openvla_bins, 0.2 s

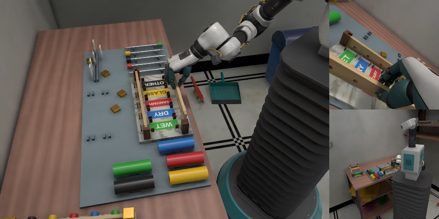R 43 -93 1023, -12 71 69, -98 2 -20, 5, tips 14 37 124, 23 56 126, 6 57 125, -10 43 56, -22 41 51. Base. Camera 1621, -1 -68 -73

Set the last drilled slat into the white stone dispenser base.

128 135 136 128 128 128 0 128 128 128 128 128 128 128 128 128 128 128 128 128 128 128 128 128 128
